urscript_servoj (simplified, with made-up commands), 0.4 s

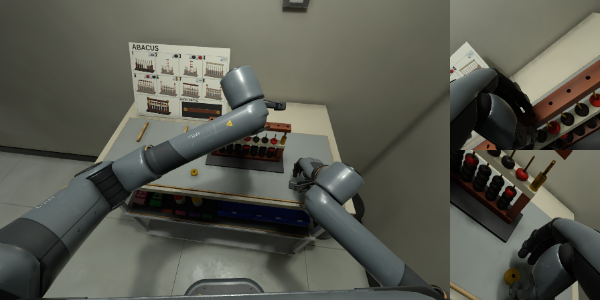R joints -16 43 -23 133 3 -71 50, 436 -253 62, 1 0 -100, 99 -15 1, 37, tips 17 20 124, 26 74 125, 6 74 125, -13 40 66. L joints 51 16 -53 100 20 -92 61, 574 -78 199, 0 0 -100, -99 15 0, 20, tips 17 -28 123, 25 -64 125, 6 -65 124, -13 -42 56. Torso joints 686. Camera 125 -2 634, 62 -2 -79, -3 -100 0
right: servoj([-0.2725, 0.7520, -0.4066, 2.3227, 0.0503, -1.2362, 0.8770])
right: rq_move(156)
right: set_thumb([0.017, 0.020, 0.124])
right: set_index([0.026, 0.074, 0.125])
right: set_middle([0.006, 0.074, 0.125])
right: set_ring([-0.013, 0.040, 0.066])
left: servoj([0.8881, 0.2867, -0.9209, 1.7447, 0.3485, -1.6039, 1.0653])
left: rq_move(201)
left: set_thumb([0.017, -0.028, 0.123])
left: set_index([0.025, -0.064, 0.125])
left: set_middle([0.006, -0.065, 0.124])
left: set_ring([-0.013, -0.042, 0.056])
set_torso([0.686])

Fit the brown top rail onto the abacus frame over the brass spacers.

right: rq_move(155)
right: set_thumb([0.017, 0.019, 0.124])
right: set_ring([-0.013, 0.041, 0.066])
left: servoj([0.8803, 0.2881, -0.9282, 1.7352, 0.3448, -1.5831, 1.0591])
left: rq_move(240)
left: set_thumb([0.020, -0.053, 0.114])
left: set_index([0.024, -0.050, 0.120])
left: set_middle([0.006, -0.054, 0.120])
